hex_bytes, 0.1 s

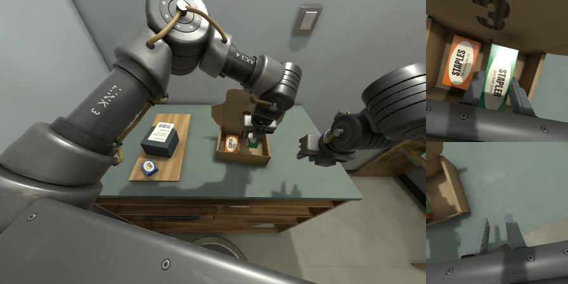R 306 386 268, 9 93 36, 97 0 -25, 27. L 162 431 405, 2 95 32, 100 0 -7, 39. Base. Head 14 49. Camera 531, 0 76 65, 100 0 0

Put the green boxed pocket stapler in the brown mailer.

800800800800800800C238028267FD80780A813B35800800800800800
